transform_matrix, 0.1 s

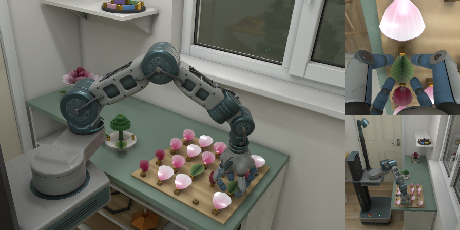R 492 -331 45, 14 0 -99, 70 71 10, 53, tips 0 -36 157, 36 0 158, 0 36 158, -36 0 157. Base. Camera -369 -664 771, 73 51 -47, 59 -81 4
matrix: -0.701 0.700 0.135 0.492 0.707 0.707 0.004 -0.331 -0.093 0.098 -0.991 0.045; gripper: 0.053; thumb: 0.000 -0.036 0.157; index: 0.036 0.000 0.158; middle: 0.000 0.036 0.158; ring: -0.036 0.000 0.157
base: 0.000 0.000 0.000

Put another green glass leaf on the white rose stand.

matrix: -0.701 0.701 0.134 0.492 0.708 0.707 0.005 -0.331 -0.092 0.098 -0.991 0.044; gripper: 0.047; thumb: 0.000 -0.031 0.157; index: 0.030 0.000 0.158; middle: 0.000 0.031 0.158; ring: -0.031 0.000 0.157
